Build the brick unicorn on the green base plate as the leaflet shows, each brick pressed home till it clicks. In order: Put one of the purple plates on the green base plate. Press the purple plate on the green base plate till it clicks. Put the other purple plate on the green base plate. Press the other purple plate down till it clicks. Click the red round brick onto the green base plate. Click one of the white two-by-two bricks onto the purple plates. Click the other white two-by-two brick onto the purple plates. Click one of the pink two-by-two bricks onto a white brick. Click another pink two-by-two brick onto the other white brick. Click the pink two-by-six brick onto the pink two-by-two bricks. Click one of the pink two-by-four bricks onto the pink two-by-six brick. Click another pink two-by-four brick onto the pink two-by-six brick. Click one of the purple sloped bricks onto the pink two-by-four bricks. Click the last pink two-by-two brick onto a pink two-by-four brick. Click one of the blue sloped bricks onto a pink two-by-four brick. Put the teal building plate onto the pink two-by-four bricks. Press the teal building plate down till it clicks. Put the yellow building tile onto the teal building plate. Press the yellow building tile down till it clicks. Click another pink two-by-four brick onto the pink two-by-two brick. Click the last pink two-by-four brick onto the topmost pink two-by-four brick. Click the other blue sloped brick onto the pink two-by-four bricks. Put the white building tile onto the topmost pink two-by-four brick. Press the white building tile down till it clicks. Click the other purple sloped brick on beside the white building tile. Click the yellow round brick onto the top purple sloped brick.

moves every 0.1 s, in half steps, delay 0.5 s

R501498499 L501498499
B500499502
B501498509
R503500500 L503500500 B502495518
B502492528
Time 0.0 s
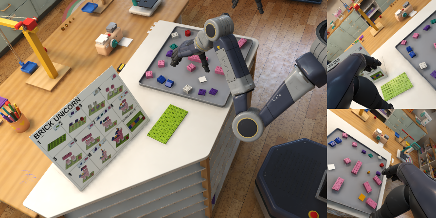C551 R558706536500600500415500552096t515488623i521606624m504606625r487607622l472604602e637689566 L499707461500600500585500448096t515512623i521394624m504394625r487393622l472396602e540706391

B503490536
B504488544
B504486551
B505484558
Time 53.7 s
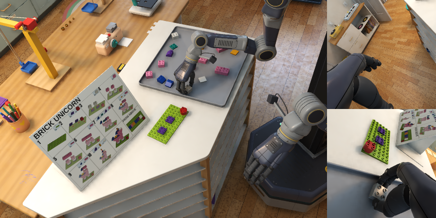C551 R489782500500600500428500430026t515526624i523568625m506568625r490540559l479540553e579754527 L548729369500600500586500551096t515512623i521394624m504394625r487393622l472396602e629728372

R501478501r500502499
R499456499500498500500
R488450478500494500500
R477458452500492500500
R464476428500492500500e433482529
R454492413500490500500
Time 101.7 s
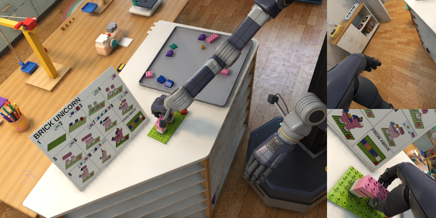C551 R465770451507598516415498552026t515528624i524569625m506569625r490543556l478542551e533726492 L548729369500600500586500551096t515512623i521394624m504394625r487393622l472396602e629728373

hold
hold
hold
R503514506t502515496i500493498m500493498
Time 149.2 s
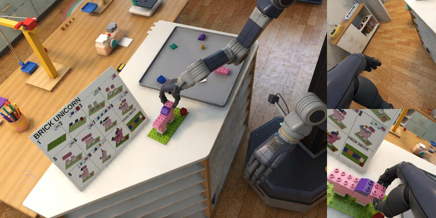C551 R472761462488598485417498555025t515527624i523568625m506568624r490543556l478542551e545743512 L548729369500600500586500552096t515512623i521394624m504394625r487393622l472396602e629728372

R501500501500498500500t500498500i500502500m500502500
R504500501t500497500i500504500m500504500
hold
Rt500497500r500500501l500500501
R501494501t500495500i500503500m500502500r500498504l501498503
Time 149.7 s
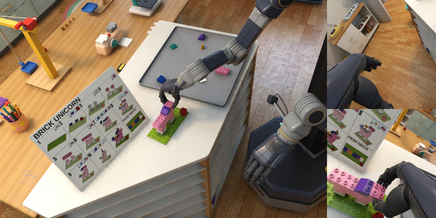C551 R472761462489598486417499555028t515526624i523569625m507569625r490543556l478542551e545743512 L548729368500600500586500551096t515512623i521394624m504394625r487393622l472396602e629728372

R501476501m500502500r500499503l501497504
R500458506500498500500m500502500r500498506l501497504
R493458527501482499500
R485470553503464497500r500500504l500500502e499502544
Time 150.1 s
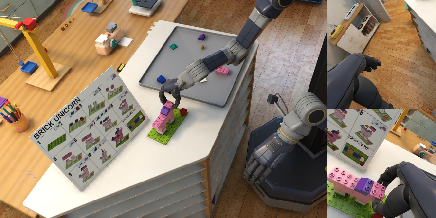C551 R472761462489598486416499555034t515523624i523572625m507573625r490543556l478542551e545743512 L548729368500600500586500551096t515512623i521394624m504394625r487393622l472396602e629728372

R483488572506454497500r500500502l500500502
R481500579506450497500r500500502
R480506581504448499500r500500502l501500502
R480506581506446500500
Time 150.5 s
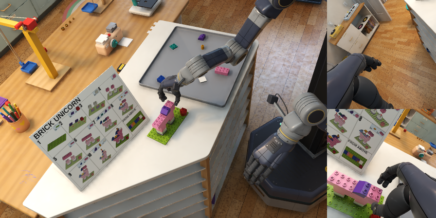C551 R472757462489598486416499554041t514519624i523575625m507575625r490541560l479539555e543742511 L548729368500600500586500552096t515512623i521394624m504394625r487393622l472396602e629728372

R480506581507446501500r500500501l500501501
R480508581507448501500
R483518578507448501500
R483530575507448501500
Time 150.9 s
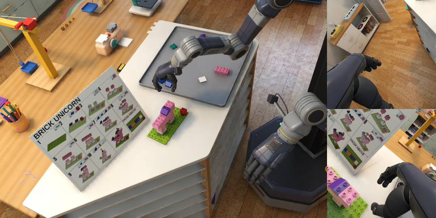C551 R468753478497599487402500520042t514518624i523575625m507575625r490540565l478538558e546744522 L548729369500600500586500551096t515512623i521394624m504394625r487393622l472396602e629728372

R484540571506448503500e499490538
R485544567506448503500
R487546562506448503500
R487542557504452504500
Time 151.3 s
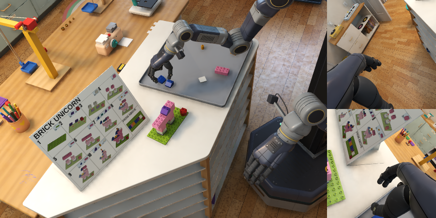C551 R463755496501600492402499480042t514518624i523575625m507575625r490540566l478539559e550745531 L548729369500600500586500551096t515512623i521394624m504394625r487393622l472396602e629728372

R491534547504462504500
R495526534504472504500
R499512518503484503500
hold
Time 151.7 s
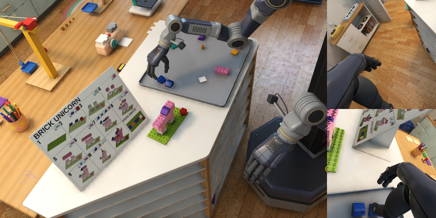C551 R460765511502600497417500444042t515518624i523575625m507575625r490540566l478539559e550743539 L548729369500600500586500551096t515512623i521394624m504394625r487393622l472396602e629728372

hold
hold
R503500500
hold
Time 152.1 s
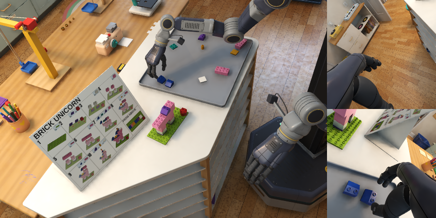C551 R457771520500600500433500425042t515518624i523575625m507575625r490540566l478539559e546740544 L548729369500600500586500551096t515512623i521394624m504394625r487393622l472396602e629728372

R501500499
R501500499
hold
hold
R503520500
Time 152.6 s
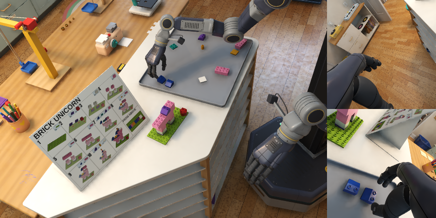C551 R457772520500600500435500424042t515518624i523575625m507575625r490540566l478539559e546739544 L548729369500600500586500551096t515512623i521394624m504394625r487393622l472396602e629728372

R503540500t500504500i500497500m500496500
R504546499t501503500i500499500m500499500
R503542500t501510499i500496499m500496499r500500498l501500498
R501524501t500501500i500499500m500499500r500499500l501500500
R503506500t500507499i500496500m500496499r500500499l500500499
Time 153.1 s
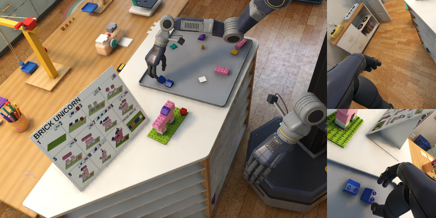C551 R457772520500600500435500424042t515518624i523575625m507575625r490540566l478539559e546739544 L548729369500600500586500551096t515512623i521394624m504394625r487393622l472396602e629728372

Rt500497501i501500501m500500501r500500501l500500501
Rt500503500i500499500m500499500r500501500
Rt501510498i500496499m500495499r500501498l500501498
Rt502520495i499491498m499490497r500500497l501500497
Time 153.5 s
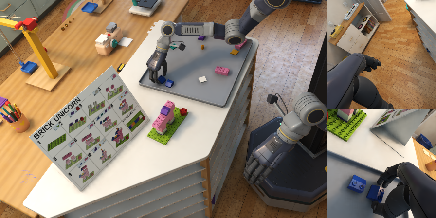C551 R458781520500600500435500424035t515523624i523573625m507573625r490540566l479539559e548741542 L548729369500600500586500551096t515512623i521394624m504394625r487393622l472396602e629728372

Rt501519495i499490498m499490497r500500497l501500497
Ri499490498m499490497r500500497l501501498
Ri499490498m500490497r500500497l500500498
Rt501518494r500500497l500500498
